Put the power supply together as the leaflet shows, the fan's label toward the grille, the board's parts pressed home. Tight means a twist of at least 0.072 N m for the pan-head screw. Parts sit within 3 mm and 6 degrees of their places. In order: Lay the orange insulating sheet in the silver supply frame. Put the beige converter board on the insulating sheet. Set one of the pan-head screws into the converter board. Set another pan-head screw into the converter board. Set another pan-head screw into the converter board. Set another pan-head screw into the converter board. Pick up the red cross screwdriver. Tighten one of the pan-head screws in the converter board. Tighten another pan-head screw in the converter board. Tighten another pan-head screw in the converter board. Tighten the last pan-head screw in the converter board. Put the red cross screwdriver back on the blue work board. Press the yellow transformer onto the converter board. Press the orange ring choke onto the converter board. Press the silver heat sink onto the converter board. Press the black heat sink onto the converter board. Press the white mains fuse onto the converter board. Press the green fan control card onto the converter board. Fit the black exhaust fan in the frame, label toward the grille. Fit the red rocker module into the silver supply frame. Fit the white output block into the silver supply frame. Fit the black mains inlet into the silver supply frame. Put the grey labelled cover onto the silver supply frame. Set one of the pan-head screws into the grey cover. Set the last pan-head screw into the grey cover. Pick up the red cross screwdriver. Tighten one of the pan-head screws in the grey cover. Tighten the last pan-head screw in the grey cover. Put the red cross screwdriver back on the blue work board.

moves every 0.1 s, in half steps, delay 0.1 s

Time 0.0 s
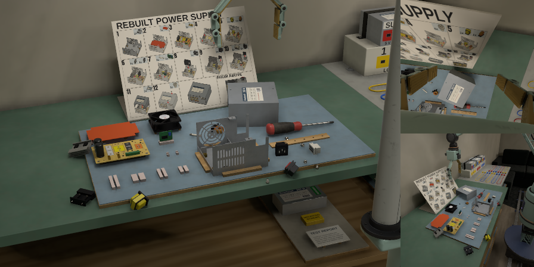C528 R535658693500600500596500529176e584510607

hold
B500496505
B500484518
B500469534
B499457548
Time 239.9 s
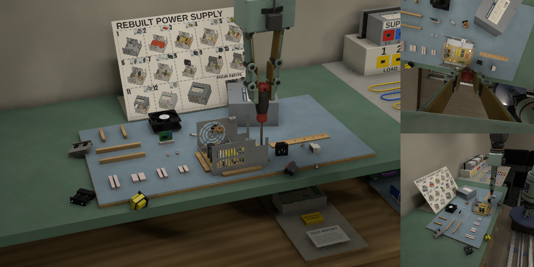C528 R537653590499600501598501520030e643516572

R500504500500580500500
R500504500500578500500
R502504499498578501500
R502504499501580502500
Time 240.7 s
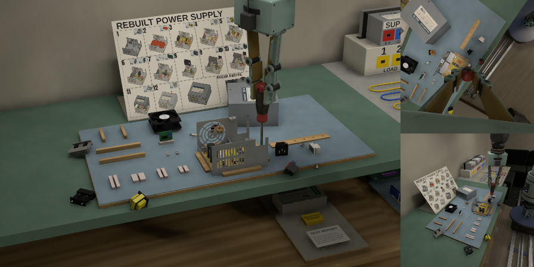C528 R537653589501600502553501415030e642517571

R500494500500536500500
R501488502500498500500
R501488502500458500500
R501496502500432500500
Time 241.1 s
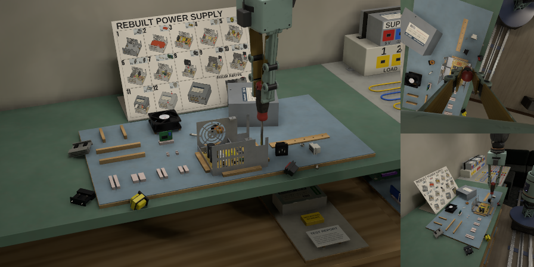C528 R538651589501600502553501415030e642517571

R499500503500422500500
R498498501500422500500
R498498501500422500500
R498500501500422500500
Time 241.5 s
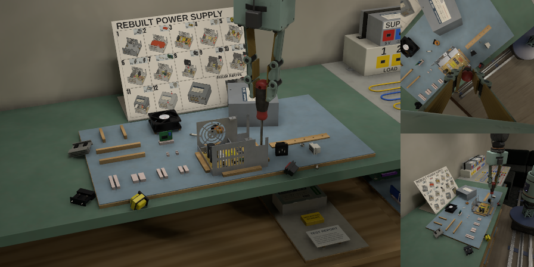C528 R537651590500600502592501460030e643516571

R499500503500422500500
R499500503500422500500
R498498501500422500500
R498500501500422500500
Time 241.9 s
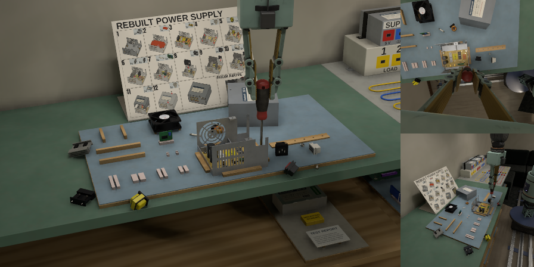C528 R537651590499600501598501519030e643516571

R498500501500422500500
R497500499500420500500
R497498499500422500500
R499500498500422500500
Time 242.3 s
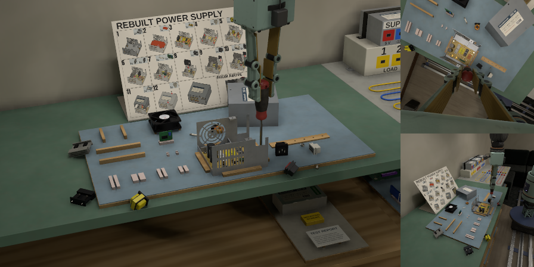C528 R536651590498600500570501571030e643516572

R499500498500420500500
R497500499500422500500
R497498499500422500500
R499500498500422500500
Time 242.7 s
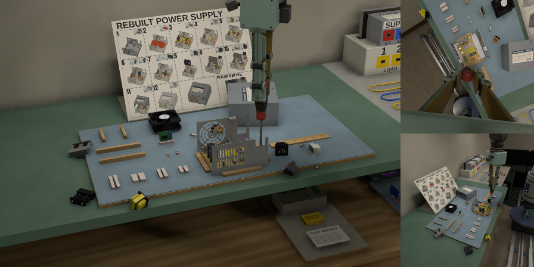C528 R536651590498600499517501599030e643517572

R499500498500422500500
R499500498500422500500
R499500498500420500500
R501500497500422500500
